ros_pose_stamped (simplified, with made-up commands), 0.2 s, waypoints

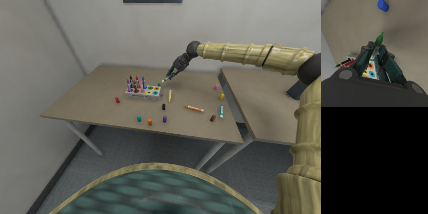R 850 41 111, 15 54 -83, -43 -72 -55, 17. Base. Camera 129 11 518, 68 10 -72, 14 -99 0
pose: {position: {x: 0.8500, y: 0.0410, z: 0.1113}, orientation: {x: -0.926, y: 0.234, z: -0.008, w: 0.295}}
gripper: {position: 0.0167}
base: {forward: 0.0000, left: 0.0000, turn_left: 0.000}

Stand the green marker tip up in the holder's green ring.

pose: {position: {x: 0.8328, y: 0.0634, z: 0.1220}, orientation: {x: -0.938, y: 0.103, z: -0.106, w: 0.313}}
gripper: {position: 0.0000}
base: {forward: 0.0005, left: 0.0000, turn_left: 0.000}
